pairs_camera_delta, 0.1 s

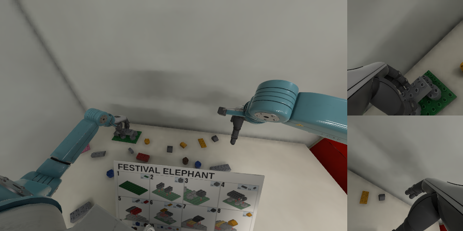R 229 54 441, 0 76 65, 40 -60 70, 96, tips 15 -12 123, 21 106 124, 4 106 125. L -296 91 699, 0 76 64, -18 63 -75, 25, tips 16 -27 124, 23 -67 125, 6 -67 125. Base. Camera 587, 0 -76 -65

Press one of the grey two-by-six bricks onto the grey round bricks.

R: position x=+0 y=+0 z=+0 rotation rx=+0.0 ry=-0.1 rz=+0.0 | L: position x=+12 y=-9 z=+18 rotation rx=+0.5 ry=-0.4 rz=-0.3 grip=-15 thumb thumb_x=+3 thumb_y=-30 thumb_z=-11 index index_x=-1 index_y=+15 index_z=-5 middle middle_x=-1 middle_y=+14 middle_z=-6 | base forward=+0 left=+0 turn_left=+0.0
